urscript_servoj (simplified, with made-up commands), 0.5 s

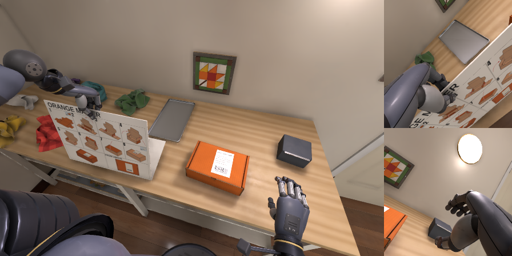R joints 3 50 -67 135 -71 -73 95, 398 -146 162, 80 6 -60, 60 -4 80, 60, tips 15 9 125, 21 84 125, 4 84 125, -12 84 122, -27 86 109. L joints 106 104 -95 110 89 -74 3, 384 515 275, -18 1 -98, -98 7 18, 0, tips 16 -40 123, 20 -53 125, 6 -50 125, -12 -48 122, -27 -54 108. Torso joints 767. Base. Camera 124 30 658, 63 25 -73, 37 -93 0
right: servoj([0.0483, 0.8674, -1.1746, 2.3628, -1.2321, -1.2719, 1.6607])
right: rq_move(97)
right: set_thumb([0.015, 0.009, 0.125])
right: set_index([0.021, 0.084, 0.125])
right: set_middle([0.004, 0.084, 0.125])
right: set_ring([-0.012, 0.084, 0.122])
right: set_little([-0.027, 0.086, 0.109])
left: servoj([1.8442, 1.8155, -1.6655, 1.9281, 1.5521, -1.2898, 0.0476])
left: rq_move(255)
left: set_thumb([0.016, -0.040, 0.123])
left: set_index([0.020, -0.053, 0.125])
left: set_middle([0.006, -0.050, 0.125])
left: set_ring([-0.012, -0.048, 0.122])
left: set_little([-0.027, -0.054, 0.108])
set_torso([0.767])
set_base([0.000, 0.000, 0.0000])

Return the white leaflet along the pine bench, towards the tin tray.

right: servoj([0.0475, 0.8687, -1.1749, 2.3633, -1.2337, -1.2724, 1.6621])
right: rq_move(96)
right: set_ring([-0.012, 0.085, 0.122])
left: servoj([1.8039, 1.7232, -1.7009, 1.8473, 1.5259, -1.2086, 0.0936])
left: rq_move(254)
left: set_thumb([0.017, -0.075, 0.103])
left: set_index([0.019, -0.030, 0.113])
left: set_middle([0.005, -0.038, 0.118])
left: set_ring([-0.011, -0.044, 0.120])
set_base([0.000, 0.000, -0.0001])
